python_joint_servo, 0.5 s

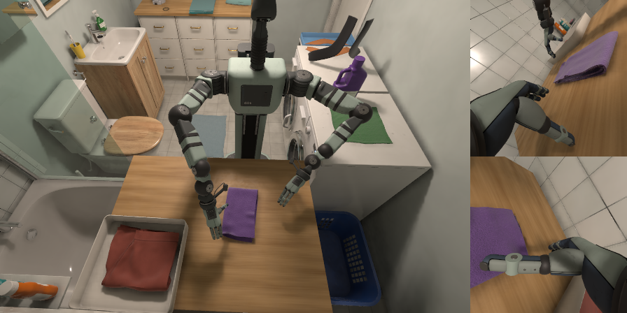R joints 102 23 54 65 33 -5 -58, 669 -165 905, -2 -2 -100, 94 33 -3, 81, tips 77 -19 72, 18 89 104, 3 90 106, -11 90 102. L joints 87 59 63 111 1 14 -96, 526 140 886, 30 -25 -92, -70 60 -39, 81, tips 13 10 103, 17 -88 104, 4 -90 106, -11 -91 102. Torso joints 741. Base. Camera 974 -80 1821, -58 -1 -81, -2 100 0
right.servo_j([1.783, 0.406, 0.939, 1.136, 0.582, -0.091, -1.016])
right.gripper.move(0.081)
right.move_thumb(0.077, -0.019, 0.072)
right.move_index(0.018, 0.089, 0.104)
right.move_middle(0.003, 0.090, 0.106)
right.move_ring(-0.011, 0.090, 0.102)
left.servo_j([1.516, 1.026, 1.103, 1.946, 0.018, 0.248, -1.677])
left.gripper.move(0.081)
left.move_thumb(0.013, 0.010, 0.103)
left.move_index(0.017, -0.088, 0.104)
left.move_middle(0.004, -0.090, 0.106)
left.move_ring(-0.011, -0.091, 0.102)
torso.move(0.741)
base.move(0.000, 0.000, 0.000)

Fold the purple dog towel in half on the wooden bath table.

right.servo_j([1.794, 0.536, 0.913, 1.251, 0.422, -0.130, -1.183])
right.gripper.move(0.075)
right.move_thumb(0.013, -0.006, 0.105)
right.move_index(0.018, 0.081, 0.105)
right.move_middle(0.004, 0.081, 0.106)
right.move_ring(-0.011, 0.082, 0.102)
left.gripper.move(0.080)
left.move_thumb(0.012, 0.010, 0.103)
left.move_index(0.017, -0.090, 0.104)
left.move_ring(-0.011, -0.090, 0.102)
